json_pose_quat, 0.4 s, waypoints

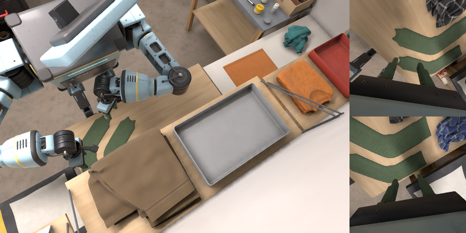R 438 -201 943, 16 1 -99, 95 -28 15, 51. L 293 4 938, 14 -4 -99, 63 -77 12, 51. Base. Camera 741 -49 1988, -25 27 -93, 53 84 10
{"right": {"position": [0.438, -0.201, 0.943], "rotation": [0.044, 0.799, 0.596, 0.066], "gripper": 0.051}, "left": {"position": [0.293, 0.004, 0.938], "rotation": [0.042, 0.939, 0.335, 0.057], "gripper": 0.051}, "base": [0.000, 0.000, 0.000]}

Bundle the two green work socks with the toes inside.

{"right": {"position": [0.484, -0.214, 0.840], "rotation": [0.007, 0.724, 0.690, 0.006]}, "left": {"position": [0.254, -0.038, 0.856], "rotation": [0.036, 0.956, 0.291, 0.007]}}
